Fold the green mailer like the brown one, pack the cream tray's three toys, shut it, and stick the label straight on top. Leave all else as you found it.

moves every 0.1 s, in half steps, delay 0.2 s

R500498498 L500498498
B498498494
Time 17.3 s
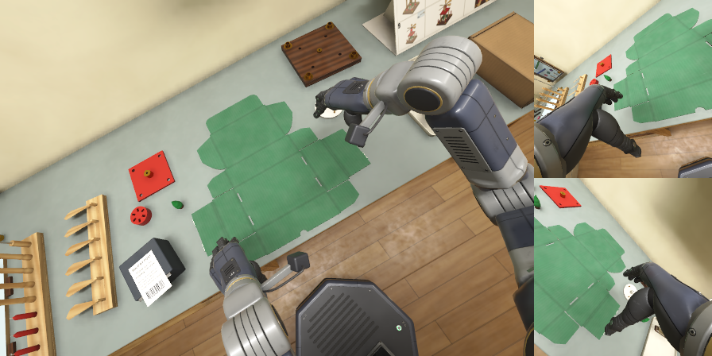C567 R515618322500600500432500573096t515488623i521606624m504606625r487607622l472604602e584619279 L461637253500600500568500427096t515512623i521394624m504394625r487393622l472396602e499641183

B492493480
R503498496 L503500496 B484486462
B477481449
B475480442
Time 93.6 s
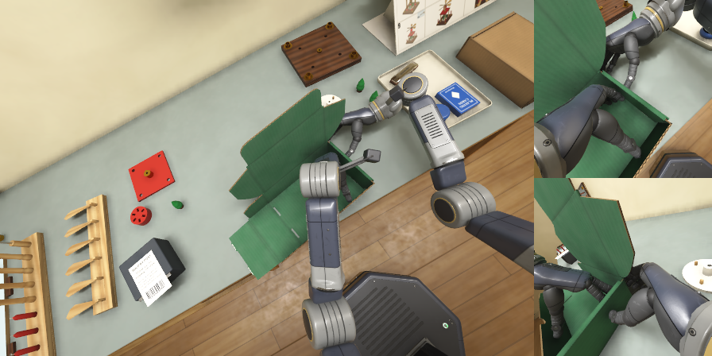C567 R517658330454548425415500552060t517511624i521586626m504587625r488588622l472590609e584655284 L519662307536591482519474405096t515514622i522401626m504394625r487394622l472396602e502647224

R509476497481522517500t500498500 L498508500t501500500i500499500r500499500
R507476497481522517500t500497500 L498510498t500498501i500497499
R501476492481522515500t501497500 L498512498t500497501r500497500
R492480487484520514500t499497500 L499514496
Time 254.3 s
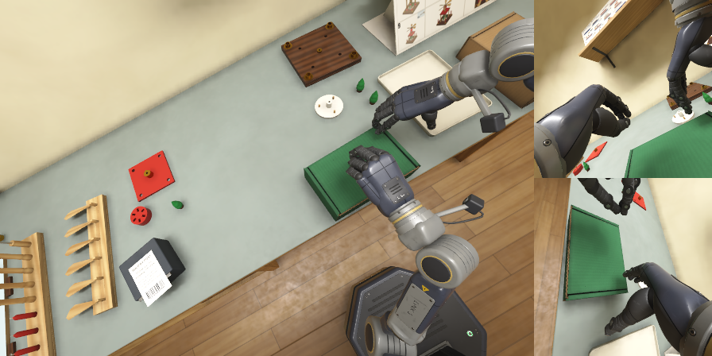C567 R556640331511599508401510510096t515488623i521604625m504606625r487607622l472604602e645613301 L520624302462563567532577445009t515466624i524441626m507441626r490459562l478460557e536676208

R500500498 L418508441496496497500m500491500r500500502
L418506441496496497500i500496500
L418506441496496497500
L418508441496496497500
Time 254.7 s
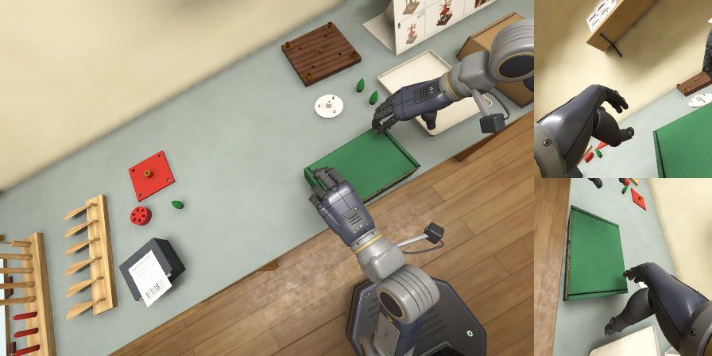C567 R556640331511599508401510510096t515488623i521604625m504606625r487607622l472604602e645613301 L503626290461566564534575444038t515480624i524427626m506427625r490460566l479461560e534678201

L418508441496496497500
L418508441494496497500
L419506439494496497500
L418506441496496497500
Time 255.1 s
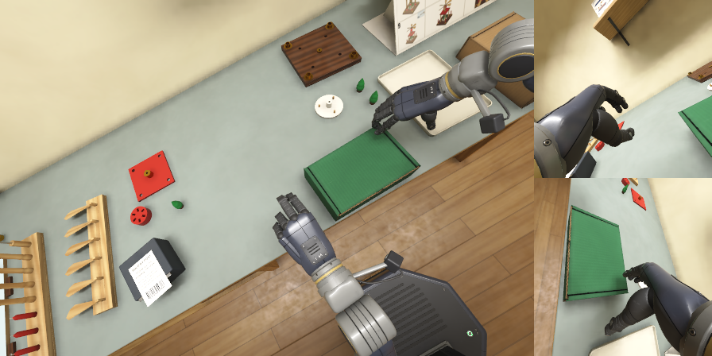C567 R556640331511599508401510510096t515488623i521604625m504606625r487607622l472604602e645613301 L485628277461569561538572442039t515481624i524426626m506426625r490460566l479461560e532679196

L418508441496496497500
L420508441496496497500
L420508441496496497500
L418506441496496497500
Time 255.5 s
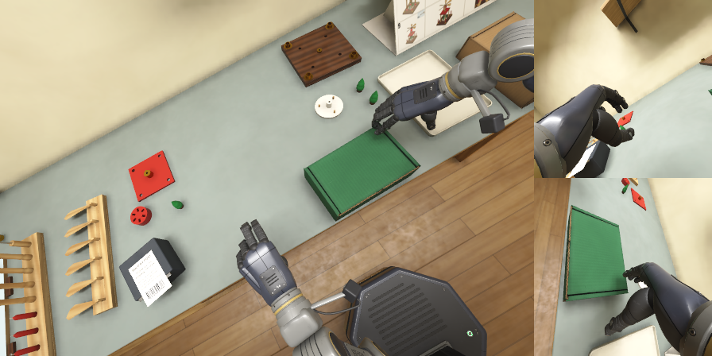C567 R556640331511599508401510510096t515488623i521604625m504606625r487607622l472604602e645613301 L464631263461572557541569441039t515481624i524426626m506426625r490460566l479461560e526678195

L418508441496496497500
L420508441496496497500
L420506441496496497500
L420506441496496497500
